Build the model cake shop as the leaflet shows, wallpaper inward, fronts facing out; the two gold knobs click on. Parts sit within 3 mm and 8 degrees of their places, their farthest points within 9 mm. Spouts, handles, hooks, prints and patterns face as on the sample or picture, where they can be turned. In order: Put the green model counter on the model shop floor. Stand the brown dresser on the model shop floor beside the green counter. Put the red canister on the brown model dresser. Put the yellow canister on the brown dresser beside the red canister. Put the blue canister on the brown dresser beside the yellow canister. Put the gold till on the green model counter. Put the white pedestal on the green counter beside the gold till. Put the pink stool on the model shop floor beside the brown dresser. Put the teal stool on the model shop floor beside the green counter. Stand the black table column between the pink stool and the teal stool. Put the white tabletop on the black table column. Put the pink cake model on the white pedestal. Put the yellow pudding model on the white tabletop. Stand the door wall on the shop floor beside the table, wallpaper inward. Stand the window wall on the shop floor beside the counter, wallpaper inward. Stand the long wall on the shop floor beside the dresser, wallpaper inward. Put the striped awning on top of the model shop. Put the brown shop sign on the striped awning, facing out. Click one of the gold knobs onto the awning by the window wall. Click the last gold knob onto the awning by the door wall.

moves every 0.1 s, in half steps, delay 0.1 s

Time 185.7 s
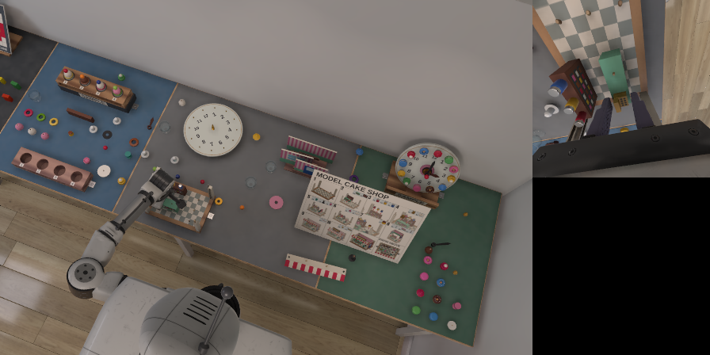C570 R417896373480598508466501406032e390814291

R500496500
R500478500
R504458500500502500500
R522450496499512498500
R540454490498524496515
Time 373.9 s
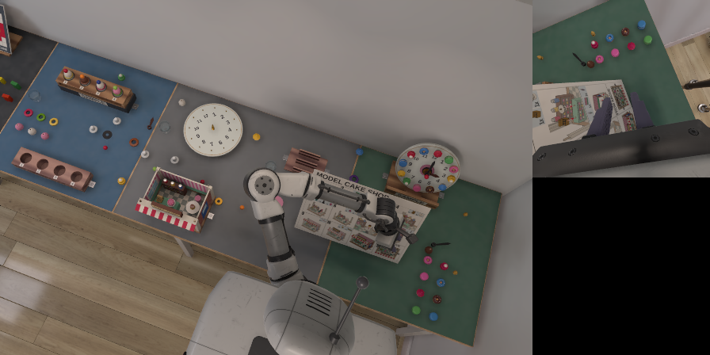C570 R617867327539589478453499412031e508795354

R592544476504506505500
R592546476503506503500
R592546476503506503500
R592546476503504503500e616522498
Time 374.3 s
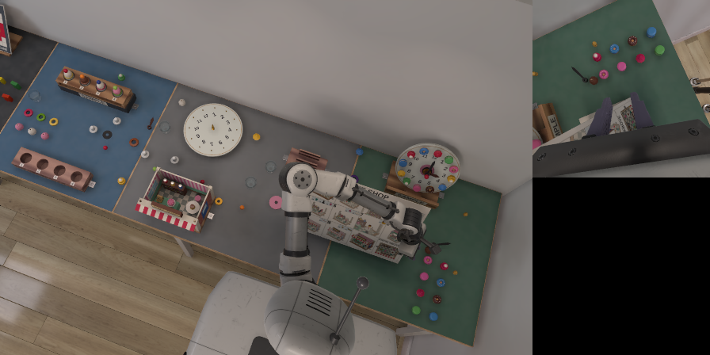C570 R636877322535591478449499414031e533796358

R592546476504506505500e613526493
R590548476504506505500e609534488
R590550475503506503500e604542483
R587550478503504503500e597544478
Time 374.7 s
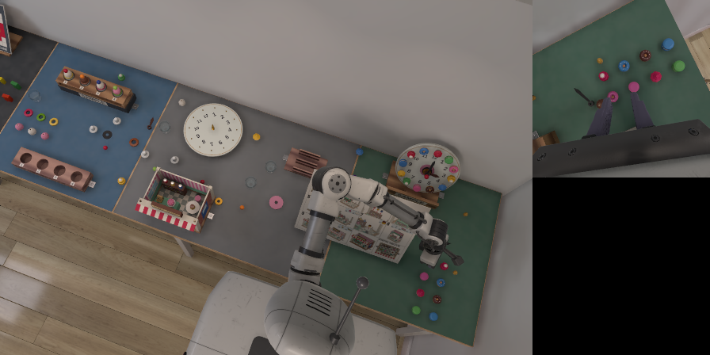C570 R655886317531593479446499416031e557802357

R579548480503504503500e585540474
R568544485e572536474
R548536489503502501500e551534481
R531528495e532526488
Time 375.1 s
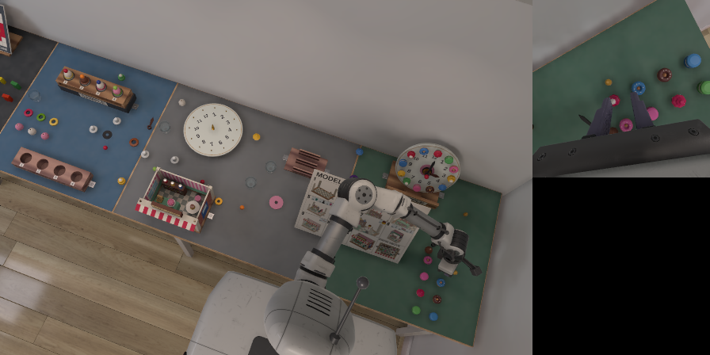C570 R672897313528594479443499418031e575811352

R514516498e515510493
hold
hold
hold
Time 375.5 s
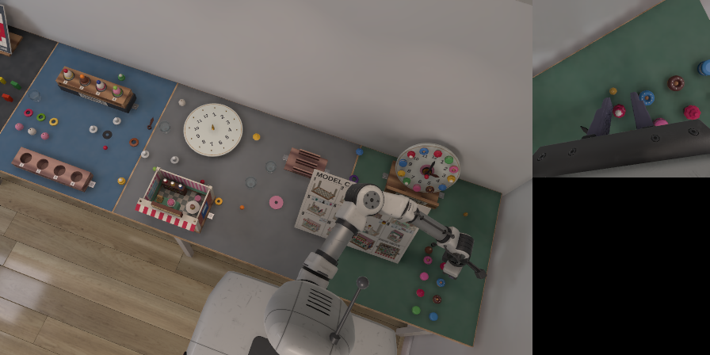C570 R676900312528594480443500418031e580814350

R508506507
R517514512
R521528508
R521536502
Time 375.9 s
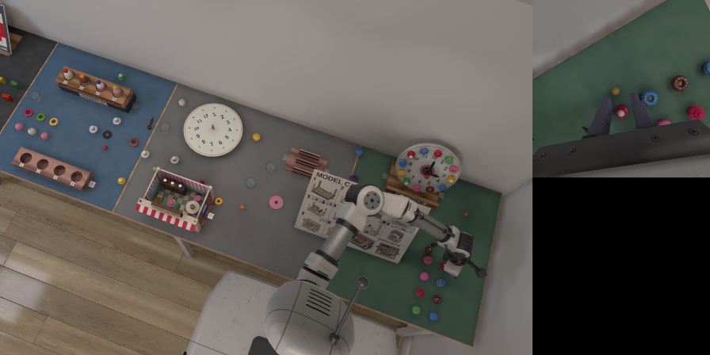C570 R677902314528594480443500418031e580816350

R514536498
R511528500500500500500
R507520497
R505512498
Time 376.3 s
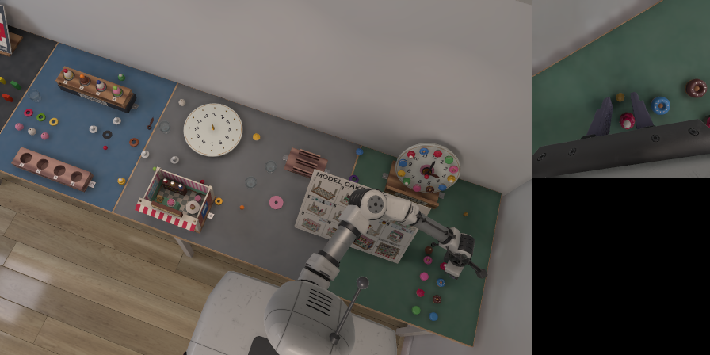C570 R681909314528594480443499418031e584822349

hold
R500502500
R500500500500500500469
hold
hold
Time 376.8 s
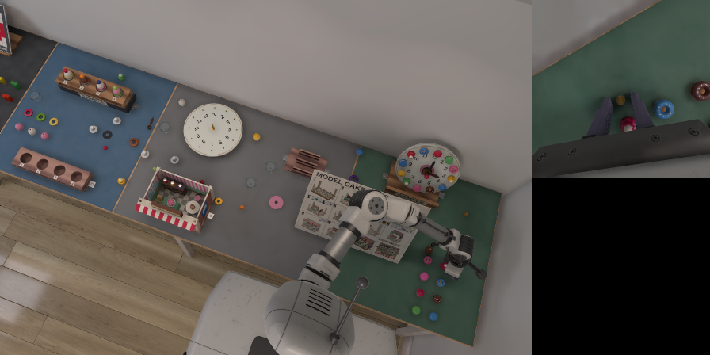C570 R681910313528594480443499418031e585823348

hold
hold
hold
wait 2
R500480500e497482499
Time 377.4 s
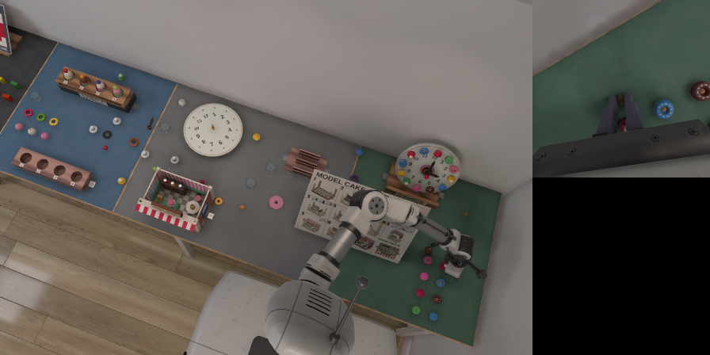C570 R682910313528594480443499418013e585823348

R498456501e492470501
R489434505e479458507
R476422509e466450513
R455416516500498500500e447442520
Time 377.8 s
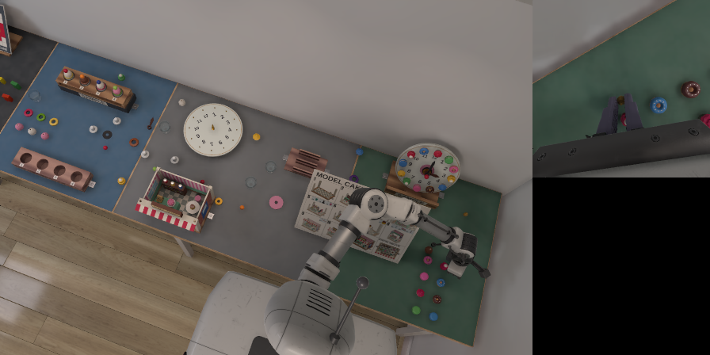C570 R681902314528594480443500418013e583818349

R437416522498496501500e430442525
R422424527e417440525
R414432528499496503500e409442522
R408442531501496502500
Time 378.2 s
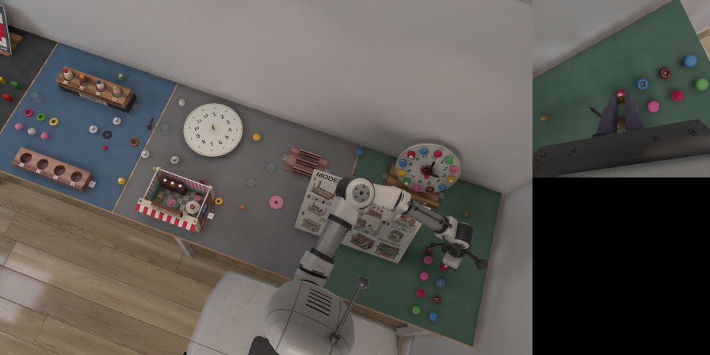C570 R668885318529594480444500417013e569805353

R405448532500496500500
R400454532498496501500
R398460531498494501500e388492516
R398464531e386498510
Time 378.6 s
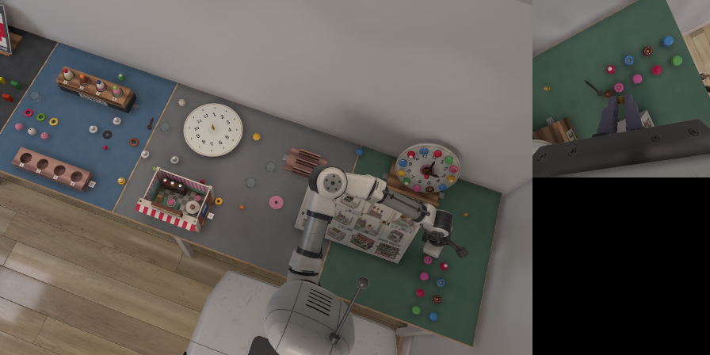C570 R649874324529594482447500415013e548796357

R397466534500496500500
R396468532499494503500
R395472530499494503500e383522494
R395474530498494501500e378530487
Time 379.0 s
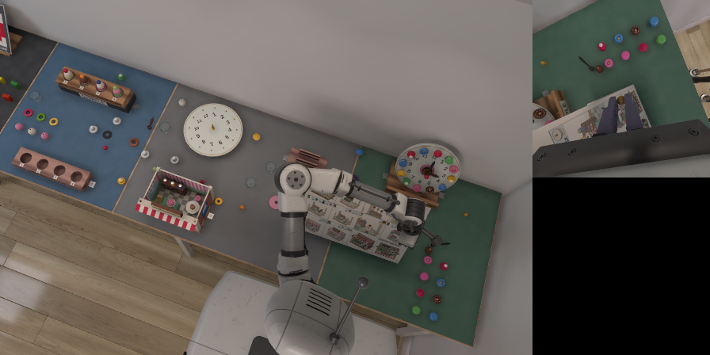C570 R627867331530594483450500413013e523794357

R394476533
R391476532500496500500
R392478529500494500500
R392480529500494500500
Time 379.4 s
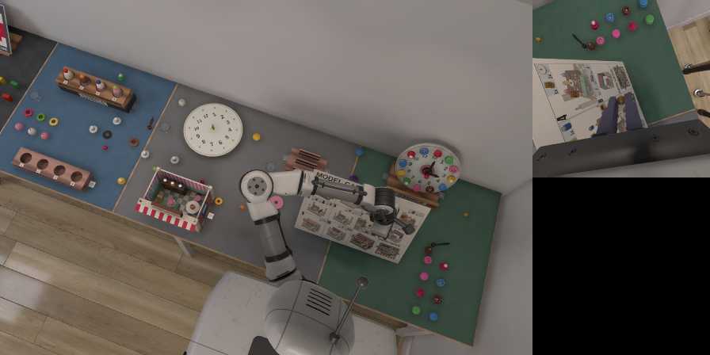C570 R605861337530594484454500411013e498799352

R392482529499494503500e398516439
R390484528499494503500e402516430
R392484527498494501500e406520424
R392486527500496500500e413524421
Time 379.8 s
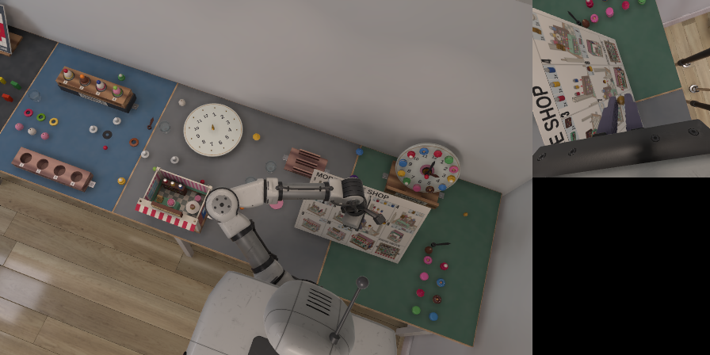C570 R582858343530594486458500409013e476803339

R389488526500496500500
R389488526500494500500
R391488526500494500500
R390490524498494501500
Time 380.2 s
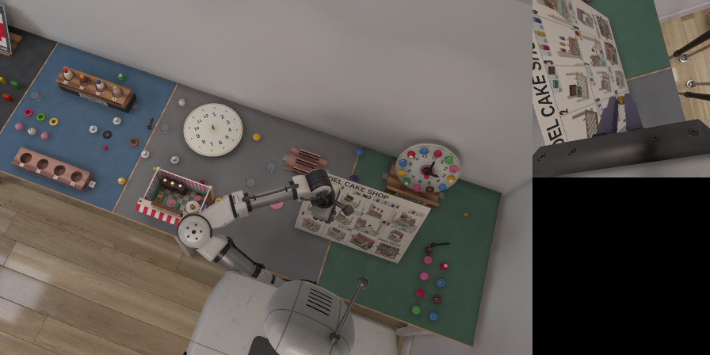C570 R560855348532594487461501408013e459809322

R388492525498494501500e457522421
R387492523501494502500
R387494523501494502500e472506423
R388496520500494500500e478502427
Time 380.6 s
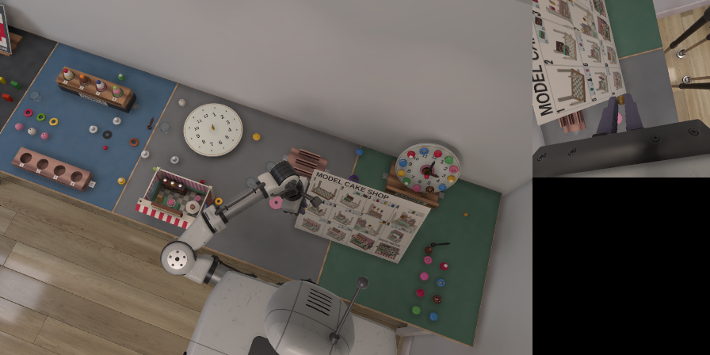C570 R537853353532594489466500406013e449814305

R388496520500494500500
R387496518501494502500
R387498518499494503500
R389500517498494501500e492510458
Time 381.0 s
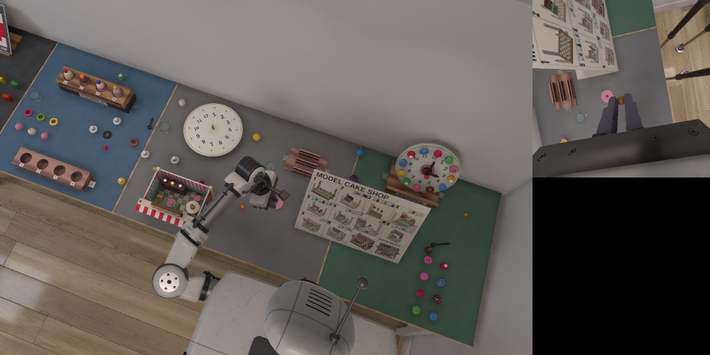C570 R513852357532594490470501405013e445817291

R388502516500494500500
R386502515501494502500
R388502514501494502500e499488474
R388504514501494502500e502470475
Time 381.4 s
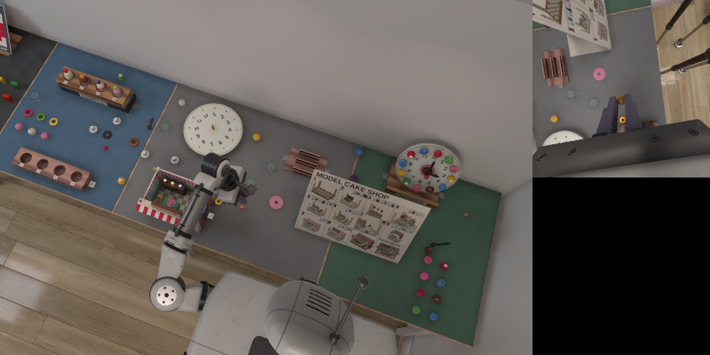C570 R490851360533594491474500403013e443820283

R387504512501492502500e501480484
R387508512501492502500e502486495
R387510512500494500500e502490499
R388510509501494502500e504478505
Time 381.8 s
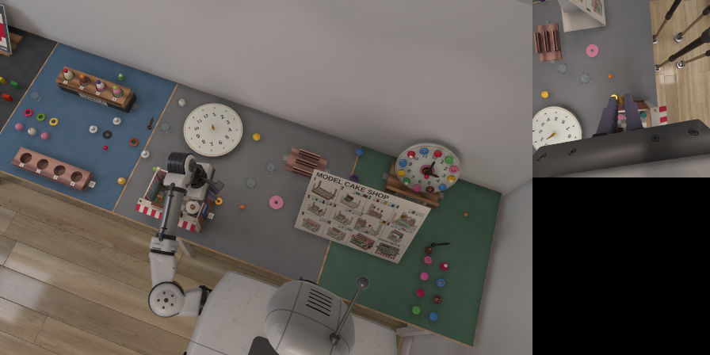C570 R466852362533594493479500402013e444816279

R389512507501494502500e505478511
R387514507501494502500e504490518
R387518507501494502500e501506530
R389522507499494503500e502514539
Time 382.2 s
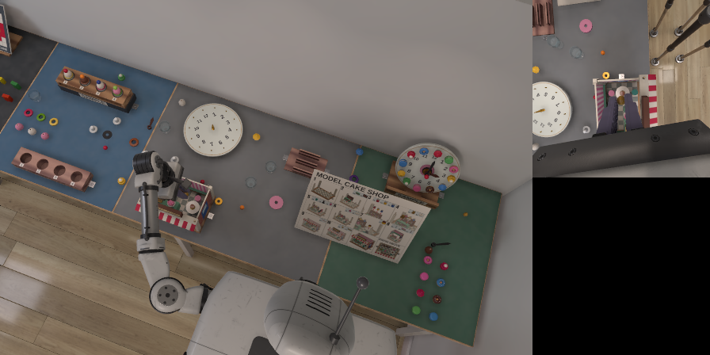C570 R443855364534594495483500401013e444812281

R392528503499492503500e502518543
R394532504e505516555
R396540503500494500500
R409546504501494502500
